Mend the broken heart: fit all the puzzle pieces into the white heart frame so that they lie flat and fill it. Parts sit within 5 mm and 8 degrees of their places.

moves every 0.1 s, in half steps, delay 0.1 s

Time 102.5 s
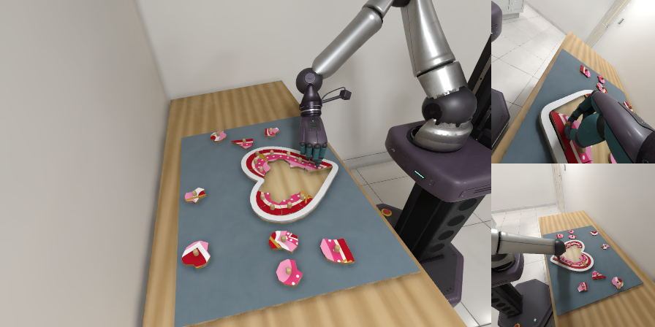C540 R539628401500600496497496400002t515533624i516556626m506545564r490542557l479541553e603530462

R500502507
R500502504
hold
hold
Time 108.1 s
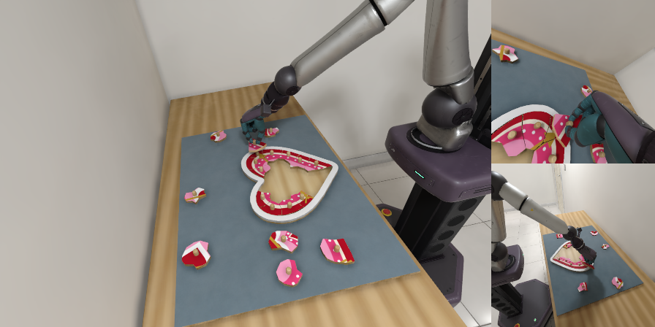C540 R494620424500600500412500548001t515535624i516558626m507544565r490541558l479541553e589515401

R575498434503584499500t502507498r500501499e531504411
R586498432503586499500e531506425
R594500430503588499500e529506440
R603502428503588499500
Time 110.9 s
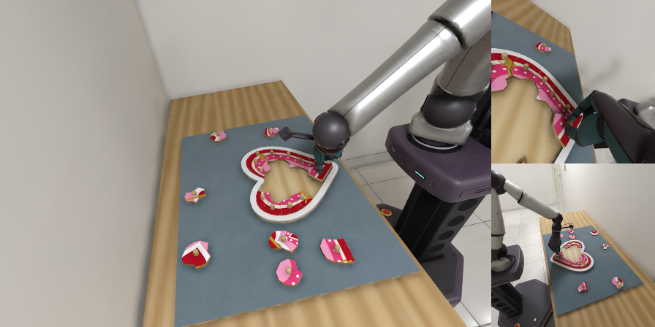C540 R540626391500600502530498595001t515535624i516558626m507545565r490542558l479541552e601517373

R501504503496496502500
R501508503
R502508501
R502512501
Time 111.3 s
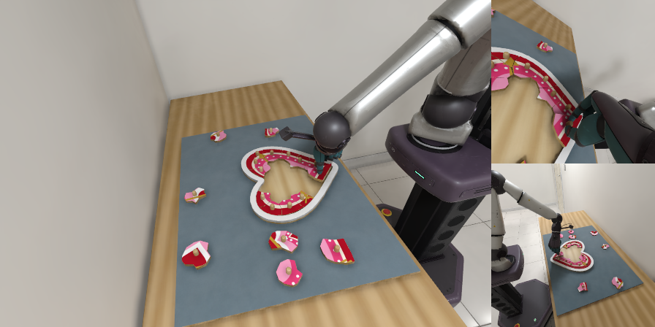C540 R540626391499600500529500596001t515535624i516558626m507545565r490542558l479541552e601517373

R503512502
R506510506
R509506508
hold
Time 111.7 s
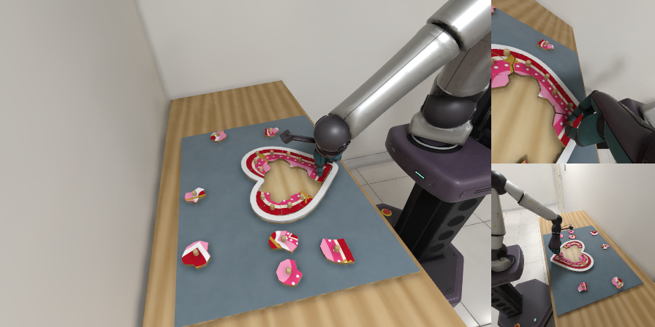C540 R540629392499600500529500596001t515535624i516558626m507545565r490542558l479541552e600518372

R506502506
hold
hold
hold
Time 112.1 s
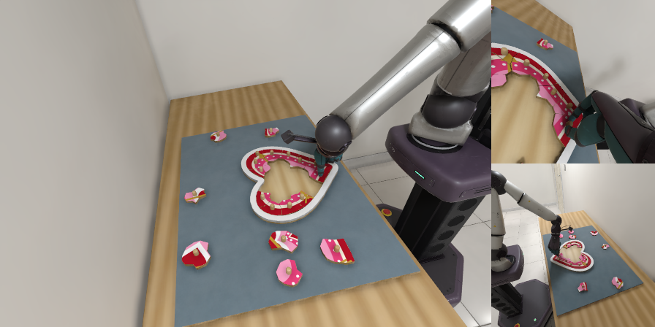C540 R541629392499600500529500596001t515535624i516558625m507545565r490542558l479541552e600518373

Rt501505499i501495499
R502496504t500502500i500498500
Rt500499500i500501500
R502492501t500497500i500504500
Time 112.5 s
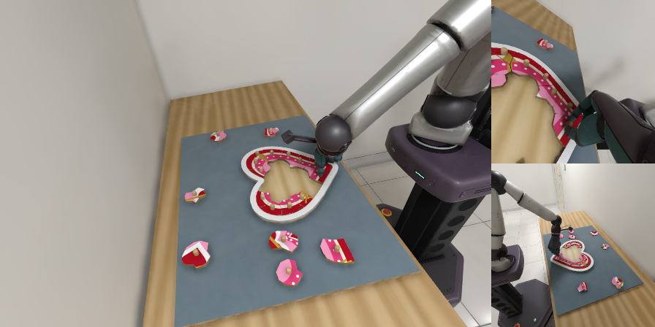C540 R541629392499600500529500596003t515534625i516558626m507545565r490542558l479541552e600517373

R502486501t500496499i499506499
R500476504500498500500t500492500i499508500m500499503r500500503l500499502
R494466517500492500500t500494500m500499505r500500504
R483462539500484500500t500497500m499500504r500499503l500499505
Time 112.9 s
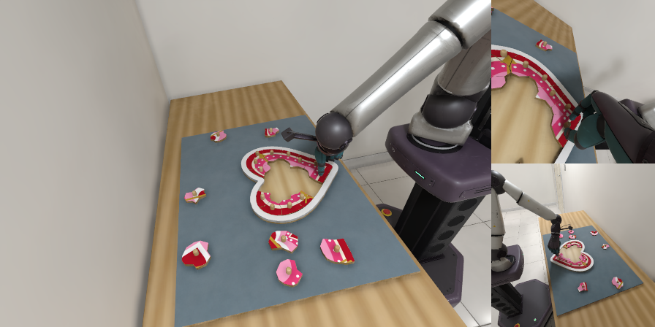C540 R541627392499600500528500596010t515529624i515564625m507544565r490542558l479541553e601517374

R465468577500470500500m499501504r500500502l500499504
R448480612500456500500m500501503r500500502l500499504
R437490633500448500500m500500502r500500502l500500502
R434496641500444500500m500500502r500500502l500500502
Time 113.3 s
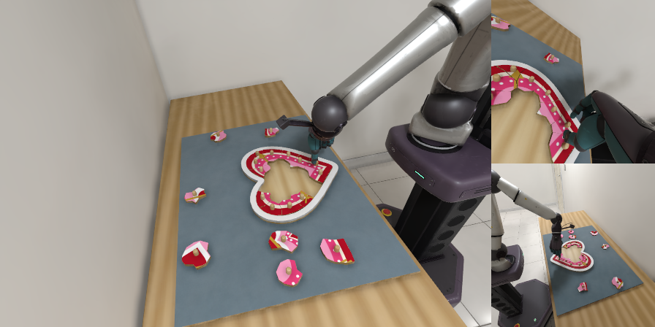C540 R534621406500600500509500600014t515526624i515567626m506544571r490541563l478539558e602514381

R434498641502442501500m500500502r500500502
R435500643502442501500
R433500642502442501500m500500502r500499501
R434500641502444501500r500499501
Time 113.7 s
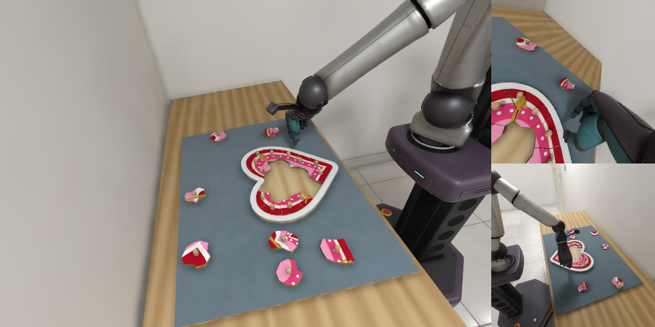C540 R523621427500600500479500598014t515526624i515567626m506544573r490541565l478539560e599513387

R438500631501448503500
R448504616501454503500
R460514589501464503500
R474522559500476500500
